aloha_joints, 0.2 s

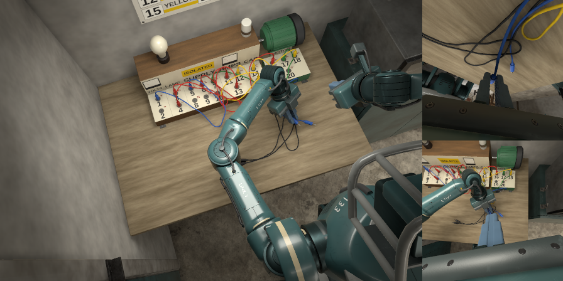R joints 149 26 -104 109 -67 76 64, 400 -41 1260, 53 8 -84, 26 -96 8, 0. L joints 80 13 -86 64 -68 91 81, 464 -3 942, -44 -28 -85, 51 -86 2, 11. Torso joints 411. Base. Camera 80 330 2051, 34 -3 -94, -30 -95 -8
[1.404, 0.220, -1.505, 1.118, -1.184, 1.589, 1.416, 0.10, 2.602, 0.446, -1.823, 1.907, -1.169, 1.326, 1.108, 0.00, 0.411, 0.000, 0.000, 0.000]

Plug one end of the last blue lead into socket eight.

[1.507, 0.352, -1.508, 1.292, -1.277, 1.567, 1.413, 0.00, 2.602, 0.445, -1.823, 1.907, -1.170, 1.326, 1.109, 0.00, 0.411, 0.000, 0.000, 0.000]
